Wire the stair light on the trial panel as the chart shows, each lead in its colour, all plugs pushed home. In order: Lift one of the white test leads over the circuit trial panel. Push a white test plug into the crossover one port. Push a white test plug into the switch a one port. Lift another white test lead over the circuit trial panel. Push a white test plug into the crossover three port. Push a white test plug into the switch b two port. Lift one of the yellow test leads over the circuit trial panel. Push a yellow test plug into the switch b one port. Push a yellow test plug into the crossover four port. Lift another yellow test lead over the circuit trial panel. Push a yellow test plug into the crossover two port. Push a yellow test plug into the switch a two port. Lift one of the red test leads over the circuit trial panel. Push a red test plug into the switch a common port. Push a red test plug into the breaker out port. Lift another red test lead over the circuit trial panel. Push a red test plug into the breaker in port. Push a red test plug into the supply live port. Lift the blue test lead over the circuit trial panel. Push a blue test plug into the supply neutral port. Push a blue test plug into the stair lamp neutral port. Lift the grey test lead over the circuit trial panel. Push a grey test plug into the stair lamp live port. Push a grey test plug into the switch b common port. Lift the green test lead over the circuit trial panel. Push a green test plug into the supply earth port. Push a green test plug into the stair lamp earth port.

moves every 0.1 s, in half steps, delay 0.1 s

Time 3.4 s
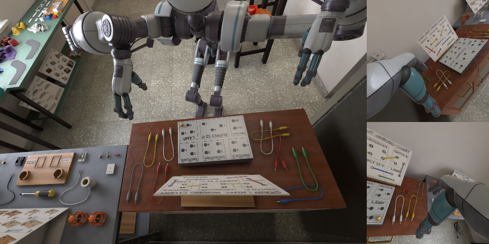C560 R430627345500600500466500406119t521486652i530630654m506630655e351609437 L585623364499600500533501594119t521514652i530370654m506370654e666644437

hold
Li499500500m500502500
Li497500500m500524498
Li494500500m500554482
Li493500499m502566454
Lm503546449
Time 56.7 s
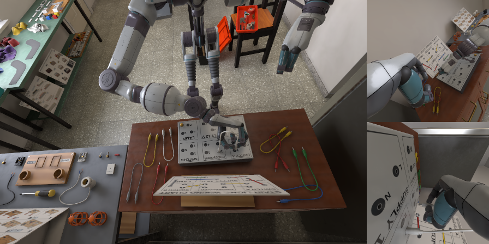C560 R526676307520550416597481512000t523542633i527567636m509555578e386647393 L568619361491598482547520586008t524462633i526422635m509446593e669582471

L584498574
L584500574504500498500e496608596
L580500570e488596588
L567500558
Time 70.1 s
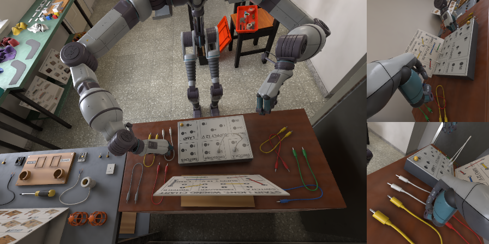C560 R441700315500600499600500503000t524549634i528565636m509556578e360613401 L559659340511590458569524568008t524462633i526422635m509446593e645663455

L423500472486514488500e473498437
L423500474486516486500e473494437
L425494476486516486500e473488437
L424496480486514486500e475488439
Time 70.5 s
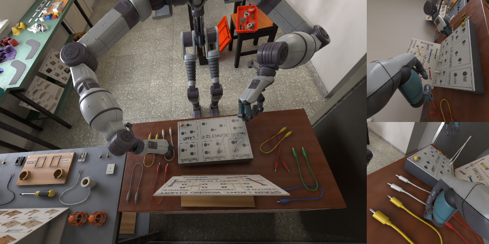C560 R441700315500600499600500503000t524549634i528565636m509556578e360613401 L543659333516584448578522559008t524462633i526422635m509446593e639663441

L428494482486514486500e475486443
L430492484486514486500e475482445
L436492487486514486500e477480449
L438494489486514486500e479480452
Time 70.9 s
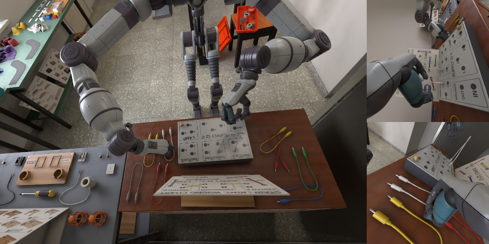C560 R441700315500600499600500503000t524549634i528565636m509556578e360613401 L529657329519577439585518549008t524462633i526422635m509446593e633660429

L442492491486512488500e481478454
L446492493488512488500e481476458
L450492495488512488500e481478460
L454494495488510488500e483478464
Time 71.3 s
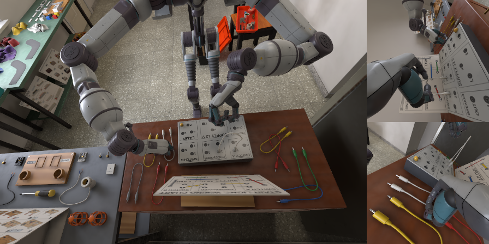C560 R441700315500600499600500503000t524549634i528565636m509556578e360613401 L517655327521569430591513540008t524462633i526422635m509446593e629656419

L460496497490508490500e485478468
L464492497490508490500e487478472
L468496497492508490500e489482474
L472496497492508492500e490484478
